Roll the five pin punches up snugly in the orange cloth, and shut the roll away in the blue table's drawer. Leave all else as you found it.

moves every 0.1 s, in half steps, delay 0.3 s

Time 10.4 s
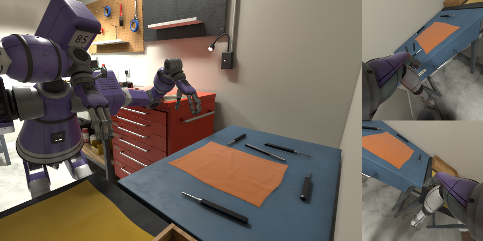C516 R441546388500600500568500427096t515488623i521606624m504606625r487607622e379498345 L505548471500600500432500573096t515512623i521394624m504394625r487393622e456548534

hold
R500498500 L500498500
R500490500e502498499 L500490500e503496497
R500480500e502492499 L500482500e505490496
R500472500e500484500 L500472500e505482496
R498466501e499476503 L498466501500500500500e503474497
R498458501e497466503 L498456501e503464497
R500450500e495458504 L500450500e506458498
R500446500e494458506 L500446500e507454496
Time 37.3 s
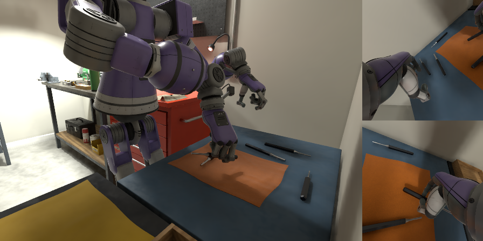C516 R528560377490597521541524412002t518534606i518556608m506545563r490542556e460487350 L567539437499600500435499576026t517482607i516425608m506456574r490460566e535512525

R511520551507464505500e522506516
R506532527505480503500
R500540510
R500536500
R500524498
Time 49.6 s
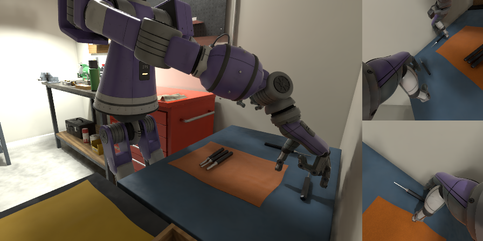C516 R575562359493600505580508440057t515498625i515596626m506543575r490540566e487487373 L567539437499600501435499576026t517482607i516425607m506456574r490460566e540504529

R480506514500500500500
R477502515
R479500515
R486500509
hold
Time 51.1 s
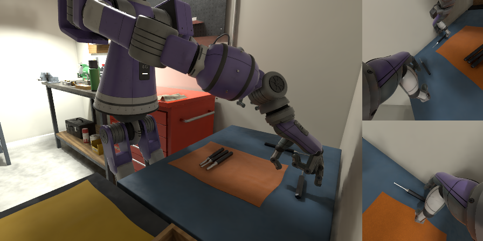C516 R573562360496600503580505441044t515512615i515598626m506543575r490540566e484486370 L567539437499600501435499576026t517482607i516425607m506456574r490460566e540504529

Rt501503497i501494500r500500501
Rt501503495i500492492r500500501
Ri500490491m500500501
Rt500501499i500490485
Ri501491489
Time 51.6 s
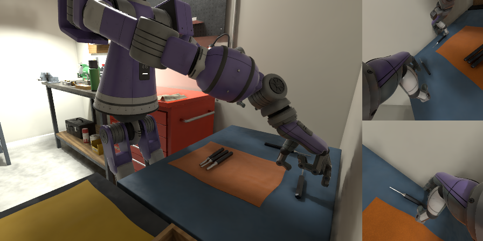C516 R576561358500600500581500441036t516517608i515592626m506543574r490540566e485487370 L567539437499600501435499576026t517482607i516425607m506456574r490460566e540504529

R500508500500498500500t500505500i500497502m500500499r500500499
R502524498500496500500t500501500i500503502m499500500
R503538495500496500500t500499500i501499496
R505538495500496500500t500498500i501499493
R504532497i500498495
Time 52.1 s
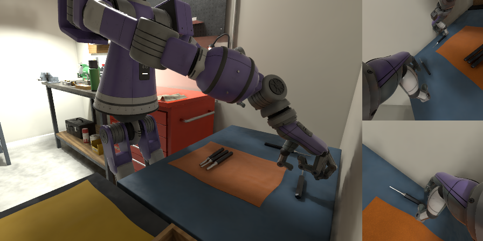C516 R575562358500600500581500441026t516520606i515579614m506543574r490540566e485487371 L567539437499600501435499576026t517482607i516425607m506456574r490460566e540504529

R502528500t500501500i499500500m501500500
R500524500t500505499i500496500m501500498r500500499
Rt501500500i500499499m501500500r500500501
Rt501502500i501496498m500500499r500500499
Rt500497501i500500499m500500501r500500501
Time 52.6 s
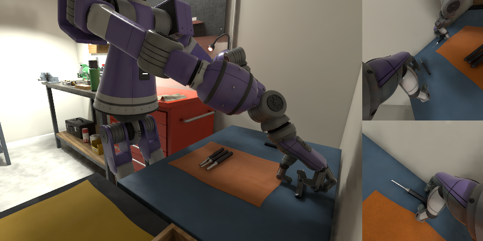C516 R576571357500600500582500443026t516519606i516577608m506543574r490540566e487492378 L567539437499600501435499576026t517482607i516425607m506456574r490460566e540504529

hold
Rt500502500i500497501
Rt500504500
Ri501495501
Rt501504500i501495500
Ri501495500
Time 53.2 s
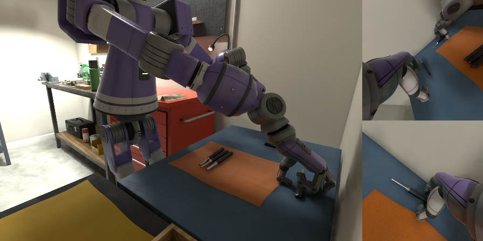C516 R576572357500600500582500443024t516520607i516575607m506543574r490540566e488493379 L567539437499600501435499576026t517482607i516425607m506456574r490460566e540504529

Ri500495500
Rt500502500i500495500
Rt500502500i500495500
Rt500503500i501495500
Rt500503500i500495500
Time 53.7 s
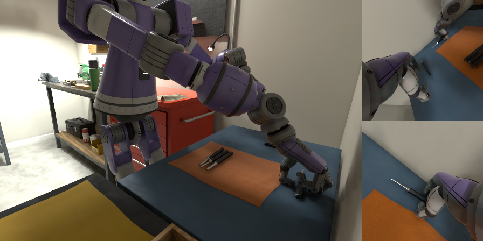C516 R576572357500600500582500443015t517526607i518567608m506543574r490540566e488493379 L567539437499600501435499576026t517482607i516425607m506456574r490460566e540504529

Rt500504500i500495500
Rt500504500i500495500
Rt500501500i500495500
Rt500500499i500499499
Rt501503498i501497498m500500499r500500499
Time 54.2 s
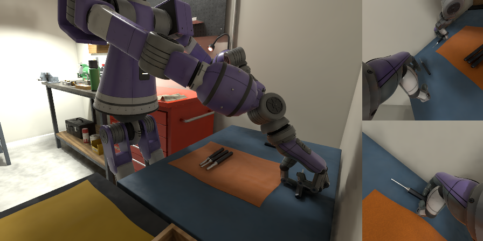C516 R576572357500600500582500443007t517530607i518559608m507543574r490540566e488493379 L567539437499600501435499576026t517482607i516425607m506456574r490460566e540504529

Rt501508496i501494496m500500497r500500497
Rt501509496i502492496
Rm500500497r500500497
Rt501508496i502490495m500500497r500500497
Rm500500497
Rm500500497r500500497
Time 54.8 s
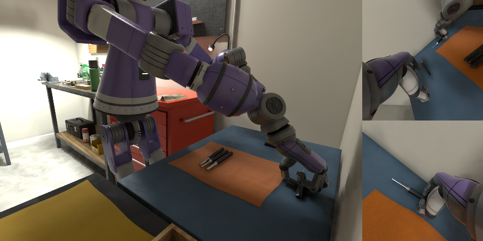C516 R576572357500600500582500443002t518533606i519557607m507543572r490540564e488493379 L567539437499600501435499576026t517482607i516425607m506456574r490460566e540504529

Rm500500497
Rt500506497i501491496m500500497r500501497
R500500500t500503499i500494498m500500497
R500492500t500502499i500495498m500501499r500502499
R500480500m500501502r500501501
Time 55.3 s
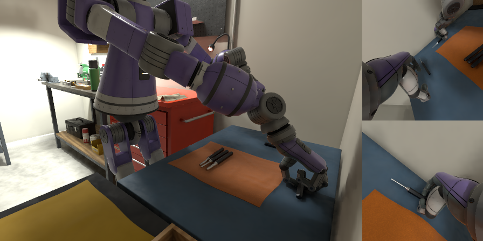C516 R576572357500600500582500443001t518534606i520557608m507543567r490540560e488493379 L567539437499600501435499576026t517482607i516425607m506456574r490460566e540504529

R500462500m500500503r500500502
R495450503i500495497
R479448515503502504500t500503498i501494497
R455460528506504509500t500505497i501492496m500500499 L500500500
R427478544511506516500t500506497r500500499
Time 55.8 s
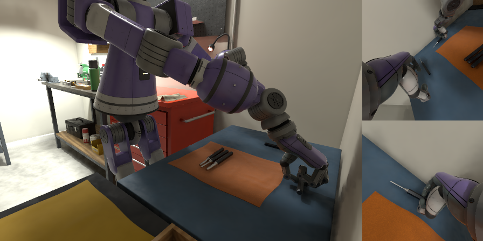C516 R576568357500600499582500443002t518534606i519556608m507544567r490542559e486491375 L567539437499600501435499576026t517482607i516425607m506456574r490460566e540504529

R406494556514508520500t500507497i501491495m500501498e449488443
R395502563517508521500e451492451
R391504566517508521500t500508496i502490494m500500498r500501498e451496459
R393502565519508521500e454500467
R402508559517508521500t500510495i502489494m500500498e460504476
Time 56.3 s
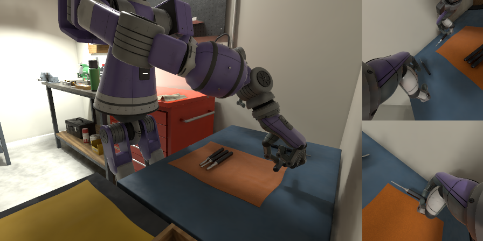C516 R562560365492600506580510440002t518534607i518556608m507544566r490542559e476486361 L567539437499600500435499576026t517482607i516425607m506456574r490460566e540504529

R418518548514506518500e470510486
R448526533511504512500
R471538518i502489493r500501499
R491540506
R498534500500500502500
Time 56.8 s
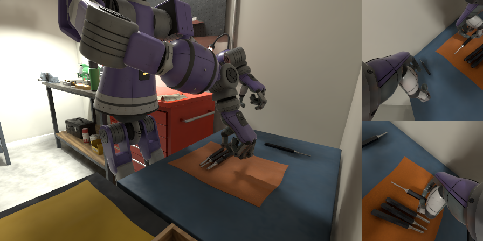C516 R537561381478596519572529438002t518533607i518555609m507544564r490542557e465486353 L567539437499600500435499576026t517482607i516425607m506456574r490460566e540504529

R500522500
hold
R500504500
hold
hold
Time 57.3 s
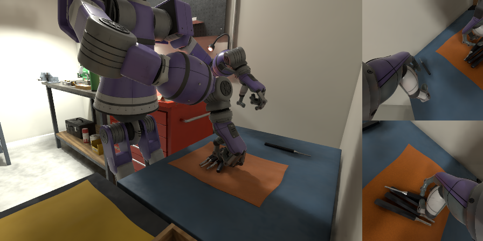C516 R533569383475594522571534438001t517533607i524554608m507545563r490543556e464490354 L567539437499600501435499576026t517482607i516425607m506456574r490460566e540504529

R498502500500508500500t502510494m500501499
R498500500500514500500
R498498500500522500500
R500500500500526500500
R500502500500522500500
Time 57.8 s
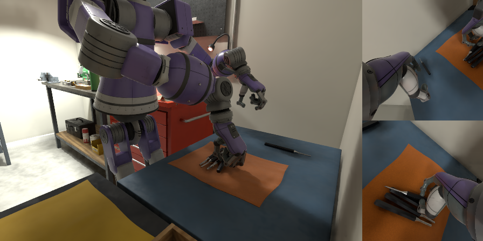C516 R533570383475594523569534436001t517533607i524554608m507545563r490543556e464491354 L567539437499600501435499576026t517482607i516425607m506456574r490460566e540504529

R500504500500514500500t504510495i497490493
R498502500500508500500
Rt501511494i498490494
R500500500
hold
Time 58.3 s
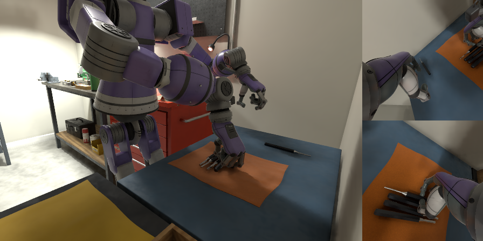C516 R533570383479594526557534425002t517533607i523555608m507546563r490543556e464492355 L567539437499600501435499576026t517482607i516425607m506456574r490460566e540504529

hold
Rt500505496i501497496m500499503r500499502 L505504497500492500500
R500498500t499494499i499510499m500499506r500497506 L511510492500480500500
R500490500t498488500i498519499m500499509r500499507 L515516485500466500500
R500480500t498486501i498519500r500499506 L520520479500456500500
